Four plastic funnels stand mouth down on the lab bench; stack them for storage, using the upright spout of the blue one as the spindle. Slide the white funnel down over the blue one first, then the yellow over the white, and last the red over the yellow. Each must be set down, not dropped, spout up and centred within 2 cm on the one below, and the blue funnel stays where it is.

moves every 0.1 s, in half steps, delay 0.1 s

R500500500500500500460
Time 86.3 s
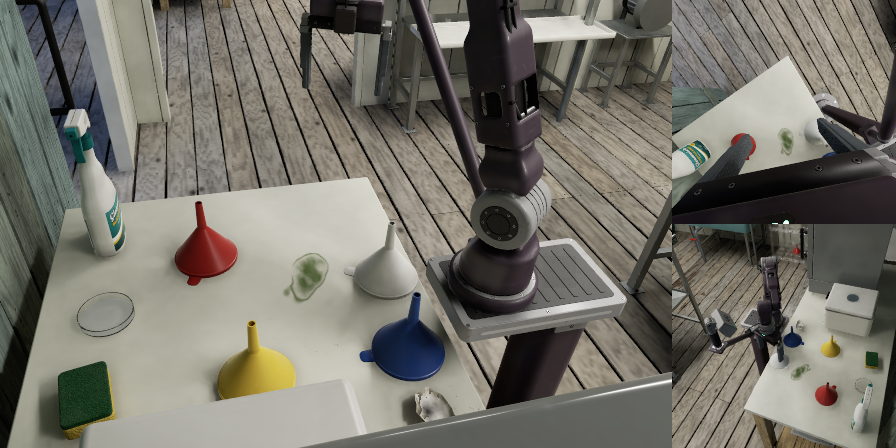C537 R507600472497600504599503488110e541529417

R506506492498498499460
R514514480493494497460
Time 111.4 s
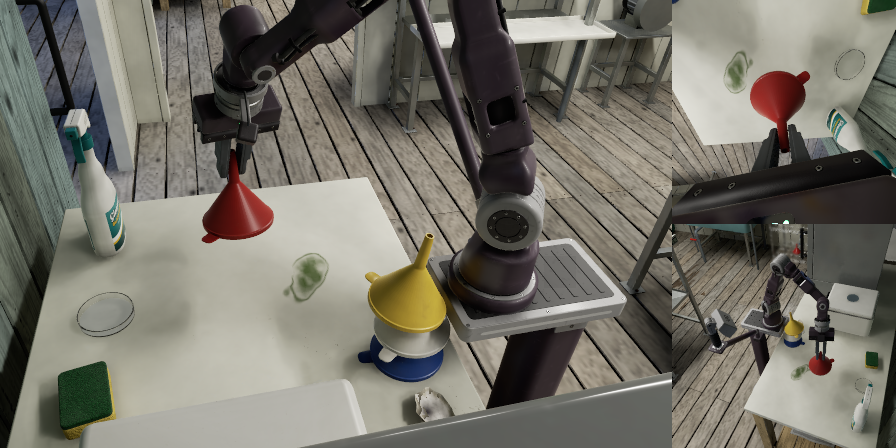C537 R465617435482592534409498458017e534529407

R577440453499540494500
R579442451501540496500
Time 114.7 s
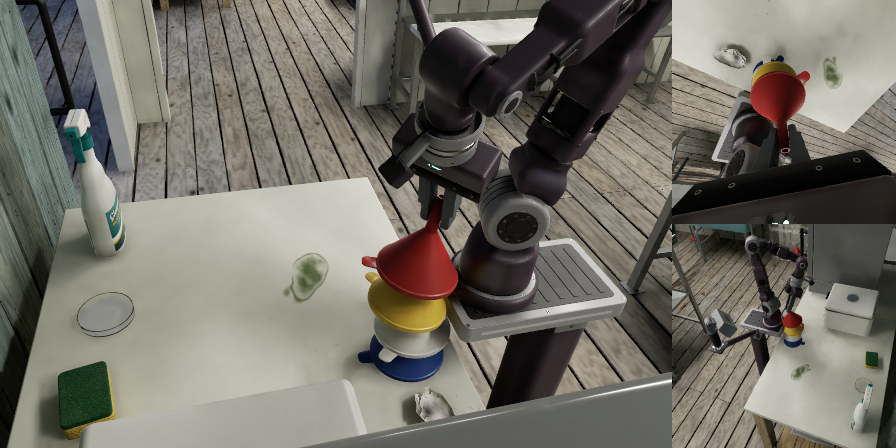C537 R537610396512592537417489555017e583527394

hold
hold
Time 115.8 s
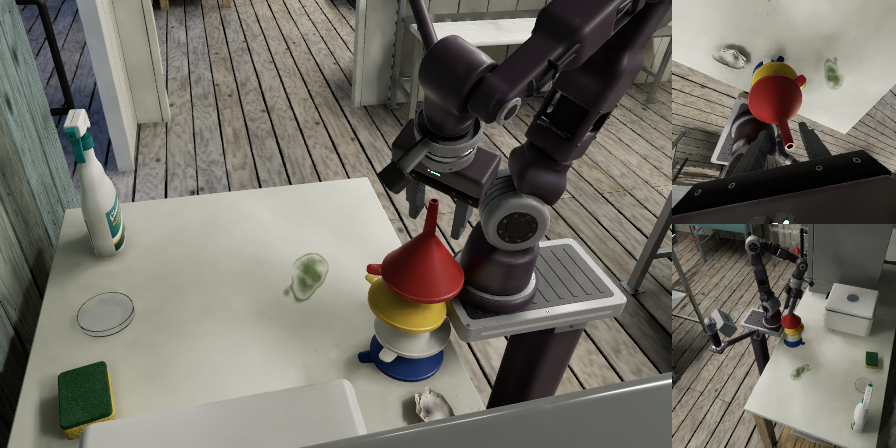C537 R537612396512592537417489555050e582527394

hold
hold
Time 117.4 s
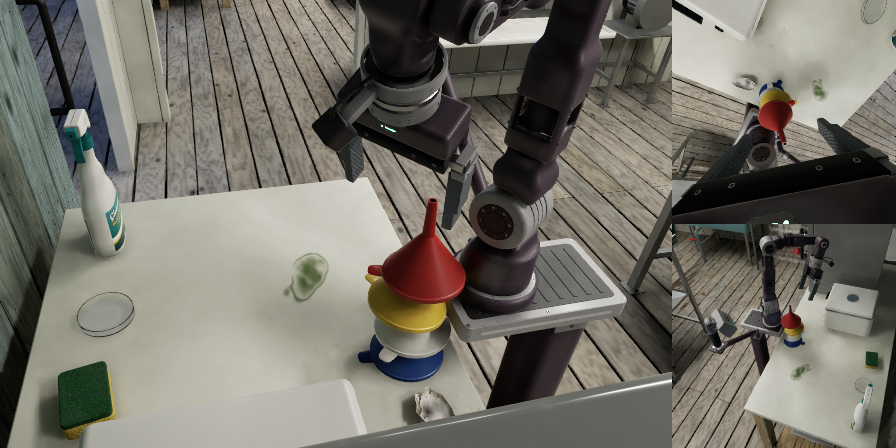C537 R521588377512592537417489555110e562525390

hold
hold
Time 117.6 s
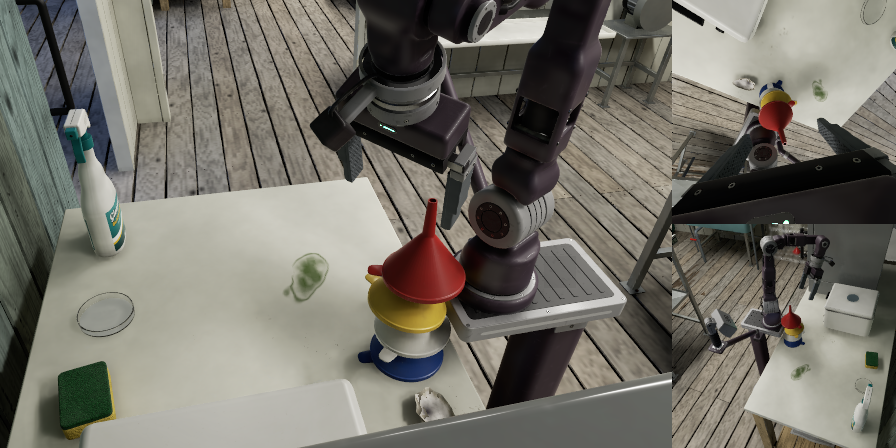C537 R521588376512592537417489555110e562525390

hold
hold
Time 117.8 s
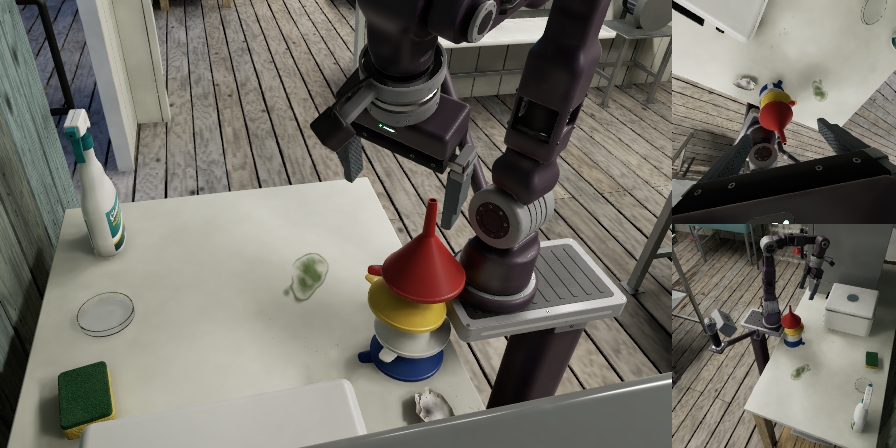C537 R521588376512592537417489555110e562525390

hold
hold
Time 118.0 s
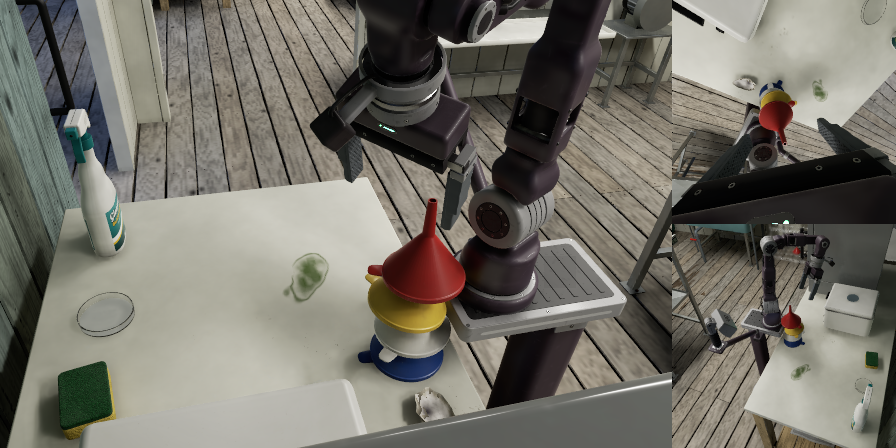C537 R521588376512592537417489555110e562525390

hold
hold
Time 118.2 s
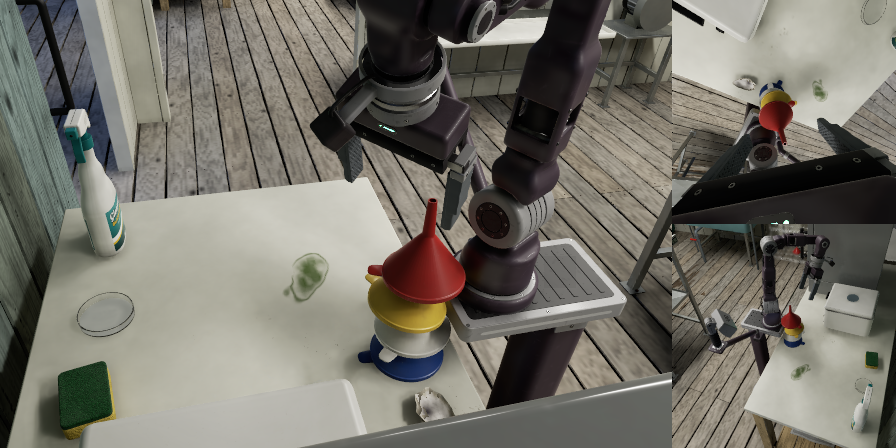C537 R521588376512592537417489555110e562525390

hold
hold
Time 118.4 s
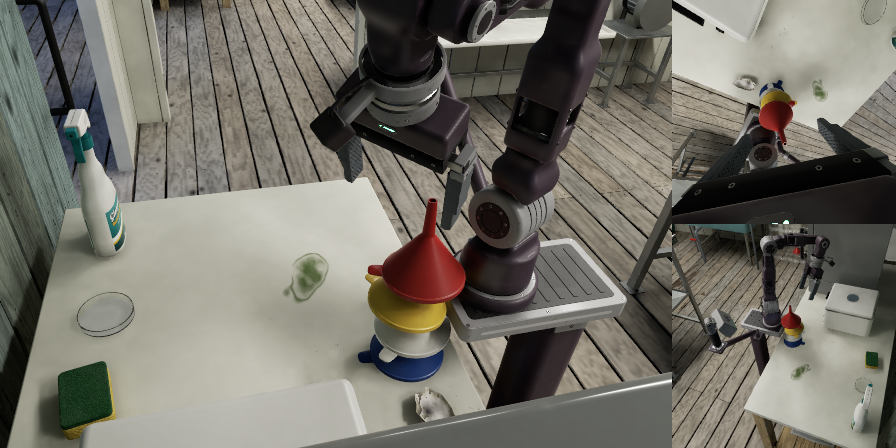C537 R521588376512592537417489555110e562525390

done
